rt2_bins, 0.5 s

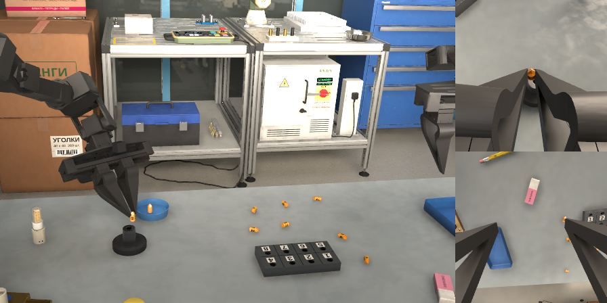R 290 -177 1001, -2 -4 -100, 2 100 -4, 66. L 436 273 860, -63 -38 -67, -51 86 -1, 7. Camera -271 219 1260, 91 -13 -39, -12 -99 4

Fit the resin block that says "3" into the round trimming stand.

0 128 128 128 128 128 128 0 126 132 119 124 131 128 241
